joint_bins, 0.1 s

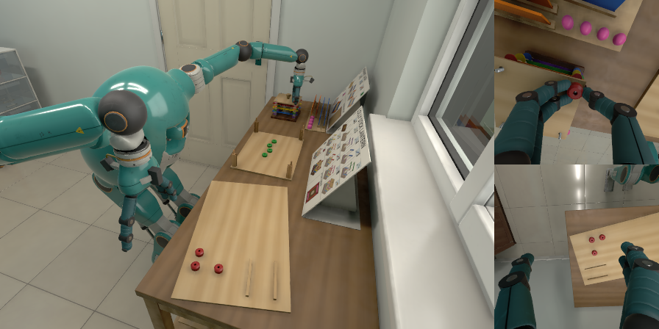R joints 116 122 -68 111 113 -104 -70, 365 -472 251, 0 0 -100, 0 100 0, 126, tips 0 -75 146, 12 74 147, -12 74 147. L joints 120 97 -105 55 -67 83 -97, 502 641 120, 1 0 -100, 21 -98 1, 13, tips 0 15 145, 12 -16 146, -12 -13 145. Torso joints 346. Base. Camera 673 -791 666, -24 79 -57, 95 31 3

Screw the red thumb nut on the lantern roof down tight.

128 128 128 128 128 128 128 255 128 128 128 128 128 128 128 128 128 128 128 128 128 128 128 128 0 128 128 128 128 128 128 128 128 128 128 128 128 128
